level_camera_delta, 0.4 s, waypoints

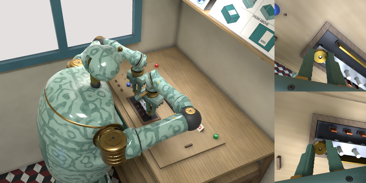R 93 1010 1013, -1 100 0, -74 0 67, 23. L 22 1011 1170, -1 100 0, 76 0 -65, 22. Base. Camera 1080, 2 65 76, 100 -2 0

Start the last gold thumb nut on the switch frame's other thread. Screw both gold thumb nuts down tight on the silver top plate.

R500501501499608500477 L501501502499609499478 B500500500
